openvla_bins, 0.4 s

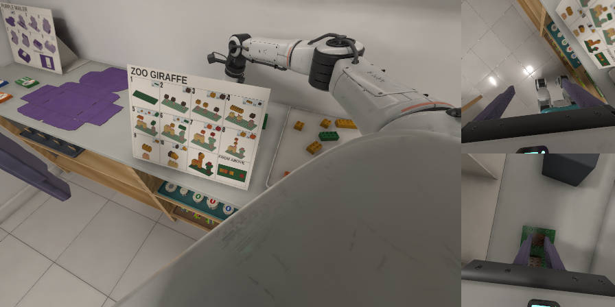R -28 -192 747, -23 55 80, 25 -76 60, 30. L -277 79 198, 0 62 78, 80 -47 37, 128. Base. Head -37 52. Camera 499, 0 -62 -78

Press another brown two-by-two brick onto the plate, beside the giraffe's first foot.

128 136 137 127 128 130 41 128 128 128 128 128 128 255 128 128 128 128 128
